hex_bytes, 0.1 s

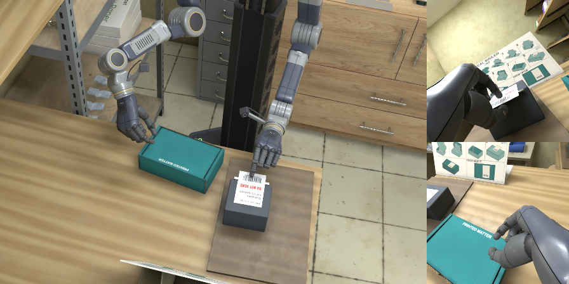R -103 1200 1101, 62 78 -6, -20 8 -98, 6, tips 15 32 124, 16 62 126, 6 44 74, -10 40 66, -21 39 60. L 187 1235 1005, -30 61 -73, 11 79 61, 6, tips 16 -31 123, 16 -60 124, 6 -43 73, -10 -40 65, -21 -39 58. Base. Camera 2174, 5 74 67, 100 -6 0

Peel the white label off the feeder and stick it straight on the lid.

800800800800800800EF38008008008008008008008008008008008008008008007FC7F8802800800800DB9800800800800800800800800800800800800800800800800800800
